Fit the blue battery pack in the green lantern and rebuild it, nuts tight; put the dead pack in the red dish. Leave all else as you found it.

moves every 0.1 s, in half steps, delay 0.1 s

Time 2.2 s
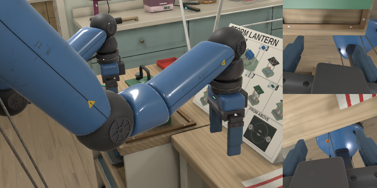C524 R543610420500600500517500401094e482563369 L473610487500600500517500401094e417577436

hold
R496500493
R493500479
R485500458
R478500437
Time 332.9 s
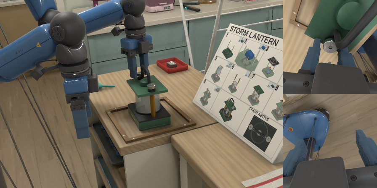C524 R462597428501600500510499400094e391564457 L493601517500600500437500422035e421558547

L497500495500434500500
L499498498500486500500
L502498503500546500500
L505500507500592500500
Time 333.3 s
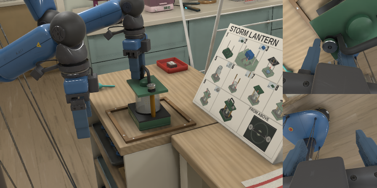C524 R462597428501600500510499400094e391564457 L493601517500600501448501414025e421558547

L506500505501612502500
L508500504501616502500
L508500502500616500500
L508500502498616501500
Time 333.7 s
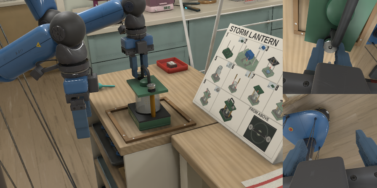C524 R462597428501600500510499400094e390564457 L495601518500600501401500485024e422558547

L509500499498616501500
L509500499500608500500
L506500498500566500500
L503500501500522500500
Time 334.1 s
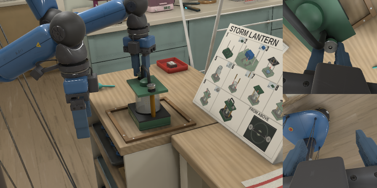C524 R462597428501600500510499400094e390564457 L496601517500600500416500554024e423557547

hold
hold
L503500501500498500511
L500500500500490500500
L498500501500450500500
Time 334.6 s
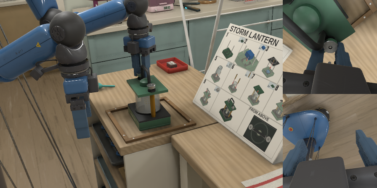C524 R462597428501600500510499400094e390564457 L496601517500600500415500553024e423557547

L495500503500406500500
L492500503500388500500
L491500501500384500500
L491500497500384500500
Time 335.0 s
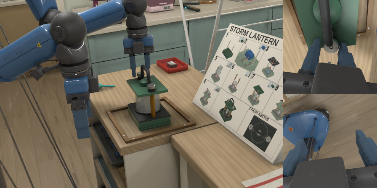C524 R462597428501600500510499400094e391564457 L495601518500600500401500489035e422558547

L492500496500384500500
L494500495500384500500
L495500493500392500480
L498498497500434500500
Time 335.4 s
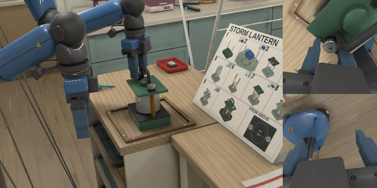C524 R462597428501600500510499400094e391564457 L493602517500600500454500411035e421558547

L500498500500486500500
L502500503500546500500
L503500505500592500500
L505500507500612500500
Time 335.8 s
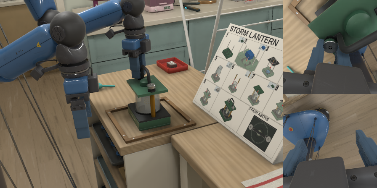C524 R462597428501600500510499400094e390564457 L494601517500600500432500426024e421558547

L506500505500616500500
L508500504501616502500
L508500502501616502500
L510500500500616500500
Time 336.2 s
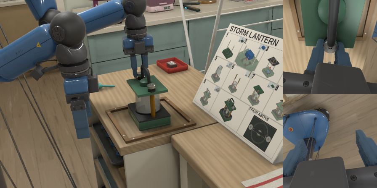C524 R462597428501600500510499400094e390564457 L495601518500600500400500507024e423558547

L509500499500608500511
L507500500500566500500
L503500501500514500500
L499500503500454500500
